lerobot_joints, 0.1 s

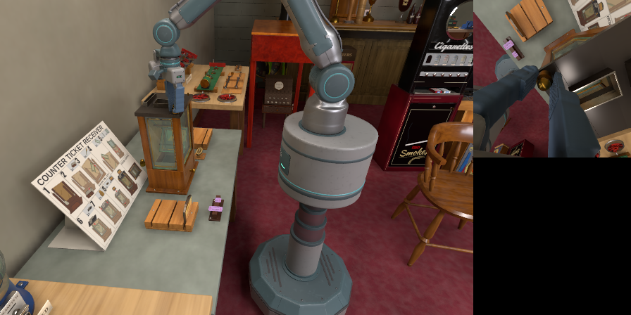R joints 1 27 100 0 52 144, 576 -12 365, 1 0 -100, 56 -83 0, 23. Torso joints 243. Base. Camera 414 949 743, -6 -85 -52, -100 5 2
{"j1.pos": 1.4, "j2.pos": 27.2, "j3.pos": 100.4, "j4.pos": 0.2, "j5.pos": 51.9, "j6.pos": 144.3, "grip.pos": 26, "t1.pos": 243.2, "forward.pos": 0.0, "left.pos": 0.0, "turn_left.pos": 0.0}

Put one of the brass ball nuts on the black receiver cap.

{"j1.pos": 1.4, "j2.pos": 27.4, "j3.pos": 100.4, "j4.pos": 0.2, "j5.pos": 51.8, "j6.pos": 144.3, "grip.pos": 38, "t1.pos": 243.1, "forward.pos": -0.1, "left.pos": -0.1, "turn_left.pos": 0.0}
